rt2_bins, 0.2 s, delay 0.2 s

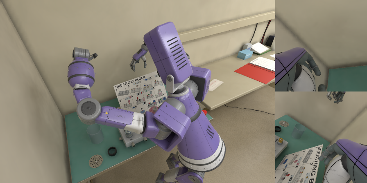R 445 -213 364, 0 0 -100, 57 82 0, 72, tips 15 3 125, 24 90 126, 6 90 125, -10 41 66. L 598 175 425, 0 0 -100, -100 0 0, 12, tips 17 -28 106, 17 -66 108, 6 -43 74, -10 -41 66. Base. Camera -140 592 910, 48 -63 -61, -82 -57 -7

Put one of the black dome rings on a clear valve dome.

0 137 93 117 128 128 128 64 128 128 128 128 128 128 128 128 128 128 128 128 128 128 128 128 128 128 222 128 128 128 128 128 128 128 128 128 128 128 128 128 128 128
